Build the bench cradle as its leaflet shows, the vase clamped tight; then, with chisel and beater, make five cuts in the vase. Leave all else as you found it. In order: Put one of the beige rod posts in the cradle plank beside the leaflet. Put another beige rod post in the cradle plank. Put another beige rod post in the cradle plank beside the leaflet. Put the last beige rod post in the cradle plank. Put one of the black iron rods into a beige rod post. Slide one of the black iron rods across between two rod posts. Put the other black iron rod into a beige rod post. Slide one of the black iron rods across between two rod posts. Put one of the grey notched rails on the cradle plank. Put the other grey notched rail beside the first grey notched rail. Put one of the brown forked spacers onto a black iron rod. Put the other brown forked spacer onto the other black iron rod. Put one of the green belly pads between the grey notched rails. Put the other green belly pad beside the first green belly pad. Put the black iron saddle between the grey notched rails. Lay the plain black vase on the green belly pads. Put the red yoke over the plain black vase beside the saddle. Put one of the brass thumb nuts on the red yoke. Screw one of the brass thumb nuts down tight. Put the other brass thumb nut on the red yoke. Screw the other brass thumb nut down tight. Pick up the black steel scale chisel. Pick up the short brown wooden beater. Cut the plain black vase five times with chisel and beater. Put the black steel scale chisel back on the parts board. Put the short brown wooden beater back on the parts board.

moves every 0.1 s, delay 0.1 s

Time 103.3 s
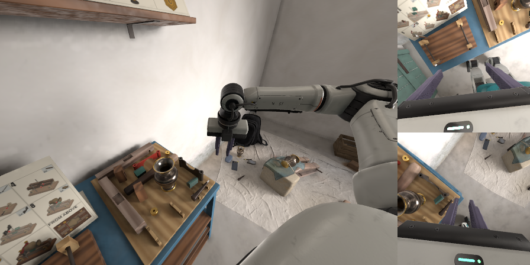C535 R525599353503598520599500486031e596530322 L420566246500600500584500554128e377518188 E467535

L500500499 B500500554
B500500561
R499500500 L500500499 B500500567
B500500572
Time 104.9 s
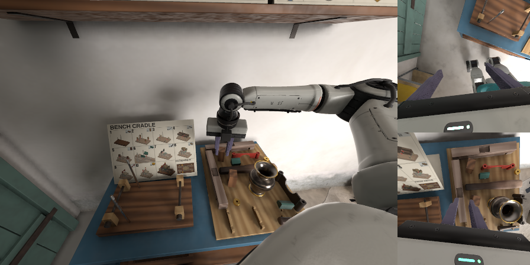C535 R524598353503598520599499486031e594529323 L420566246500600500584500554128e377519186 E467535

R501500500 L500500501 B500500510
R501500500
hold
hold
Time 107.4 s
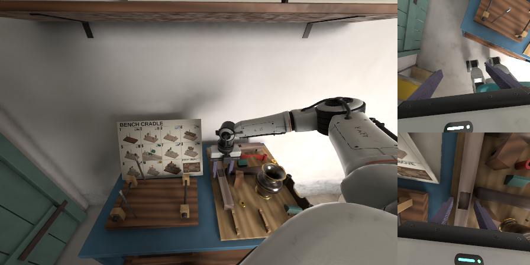C535 R528641356500600500600500508061e589541326 L420566246500600500584500554128e377518188 E467535

R500504500
hold
R500500500500500500460
R500500500500500500460
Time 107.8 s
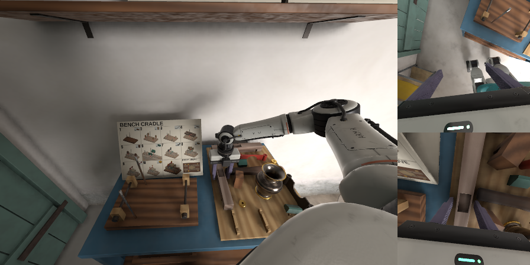C535 R528644356500600500600500508061e588542327 L420566246500600500584500554128e377518188 E467535

R500499500500500500460
R500499500500500500460
R500500500500500500461
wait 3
R500487500
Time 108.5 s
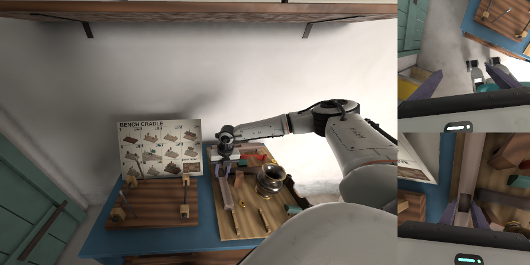C535 R528644356500600500600500508039e588542327 L420566246500600500584500554128e377518188 E467535

R500473500
R499458501
R499448500
R500444500e509484494
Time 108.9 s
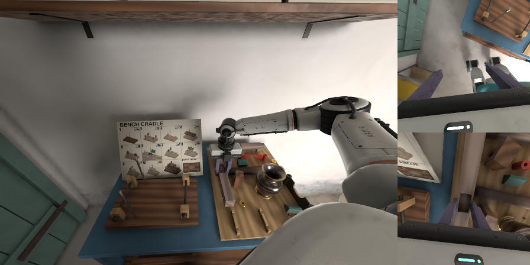C535 R528633356500600500600500508039e591539325 L420566246500600500584500554128e377518188 E467535

R500444500e506482495
R500444500
R500445500
R499445499
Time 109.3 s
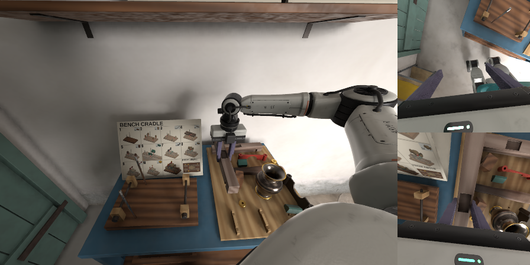C535 R528609356500600500600500508039e595532322 L420566246500600500584500554128e377518188 E467535

R495447497501497499500
R480458490501488499500
R465472483500479500500e476481510
R456486478500473500500
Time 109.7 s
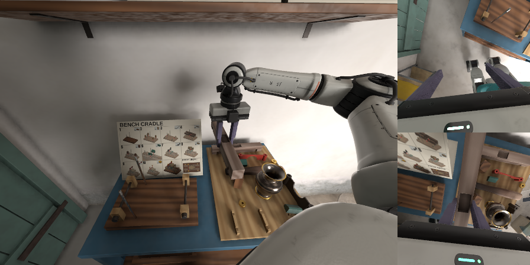C535 R524587354500600500599500516039e592527323 L420566246500600500584500554128e377518188 E467535

R453494475500471500500
R452499474500470500500
R451499475500470501500
R451499474500471501500
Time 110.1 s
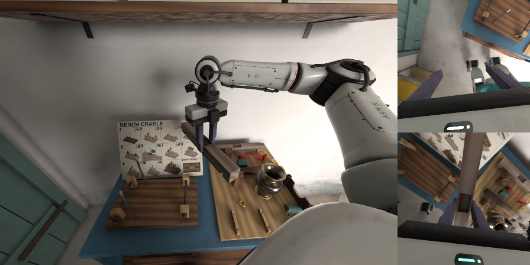C535 R504584343501600500582499557039e577521329 L420566246500600500584500554128e377518188 E467535

R451498475500471501500
R452498475500470500500e454493503
R452498475500470500500e453494500
R451499474500471501500e453497498
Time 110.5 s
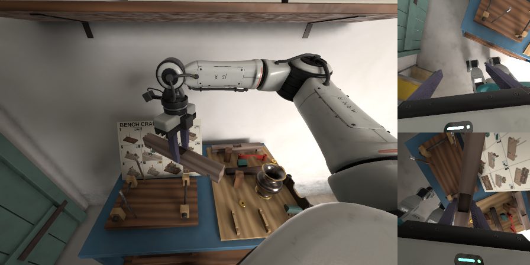C535 R482583332501600500548500588039e557518332 L420566246500600500584500554128e377518188 E467535

R453502475500472501500e454502496
R460515479500475501500e460507495
R469530484500481501500
R483543492500490501500
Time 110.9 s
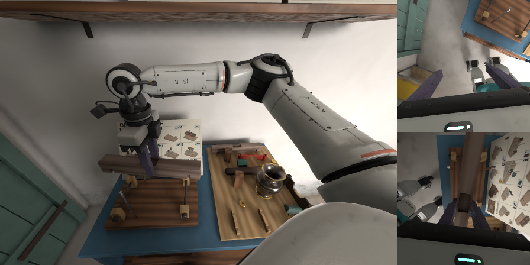C535 R462587322501600500506500600039e536519331 L420566246500600500584500554128e377518188 E467535

R495551498500497501500
R501552501
R502549501
R501538500
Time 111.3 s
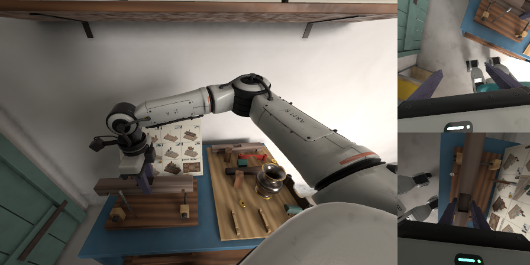C535 R457608319500600500496500600039e530530331 L420566246500600500584500554128e377518188 E467535

R500526500
R500513501
hold
hold
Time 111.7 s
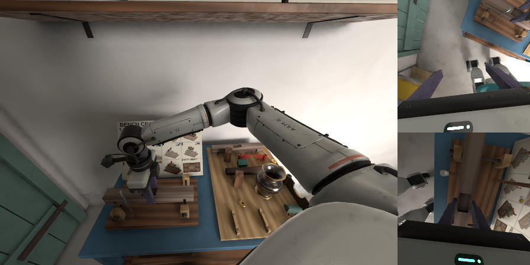C535 R457621319500600500497500600039e529536332 L420566246500600500584500554128e377518188 E467535

hold
hold
R501504499
R501510498
R501513497500500499500
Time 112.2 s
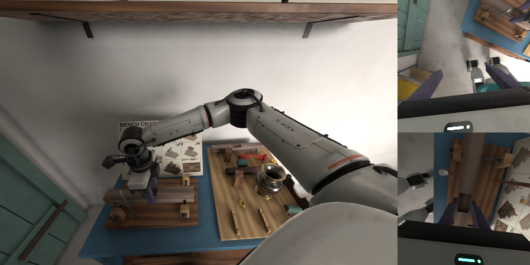C535 R458623319500600500497500600039e529537332 L420566246500600500584500554128e377518188 E467535

R500511497
R500510497
R500509499
R500508500
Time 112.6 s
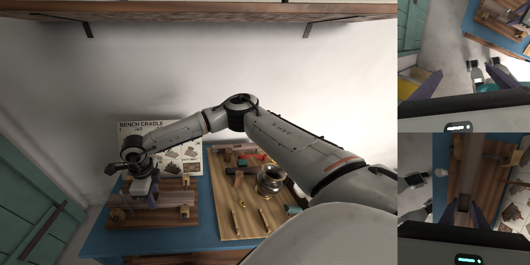C535 R458628318501600500497500600039e528540331 L420566246500600500584500554128e377518188 E467535

R500508500
R500508500
R500508500
R500504500
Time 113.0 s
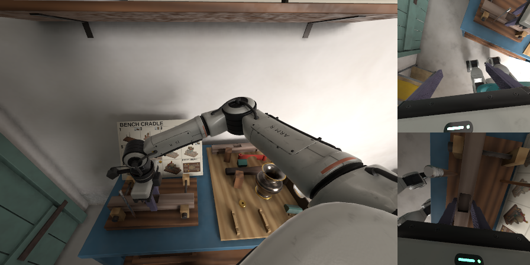C535 R458632318501600500497500600039e528542331 L420566246500600500584500554128e377518188 E467535

hold
hold
R501501500500500500514
R501500500500500500511
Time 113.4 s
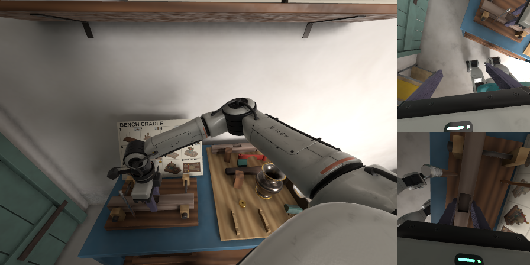C535 R457633318500600500497500600039e528543331 L420566246500600500584500554128e377518188 E467535

R500499500
hold
hold
hold
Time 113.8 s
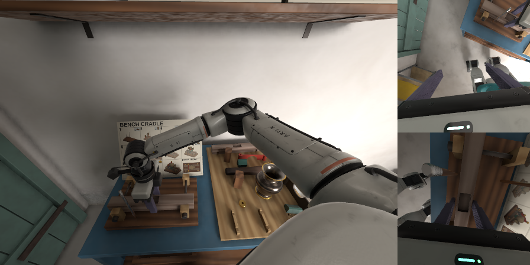C535 R458632318500600500497500600050e528543331 L420566246500600500584500554128e377518188 E467535

R500500500
hold
hold
R500488500
R501474501500500500503e502482500
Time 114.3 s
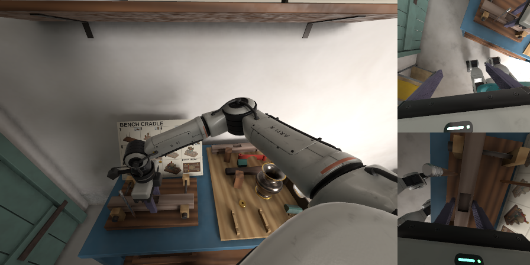C535 R458632318501600500497500600050e528543331 L420566246500600500584500554128e377518188 E467535

R504462504
R510459508500499500507
R523474520
R536493531501500499500
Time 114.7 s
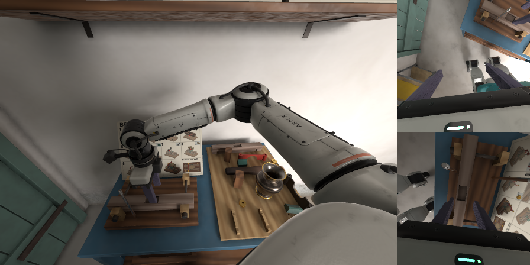C535 R461615321500600500496500600057e532533332 L420566246500600500584500554128e377518188 E467535

R541502536501500499500
R541503537501499500503
R541502536501499500500
R541502535
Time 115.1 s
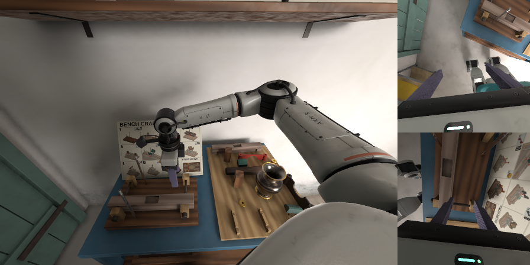C535 R479616337500600502495498600060e550533335 L420566246500600500584500554128e377518188 E467535

R540503537501500499500e536498497
R541503537502499499500
R541502536502499500500
R541502536
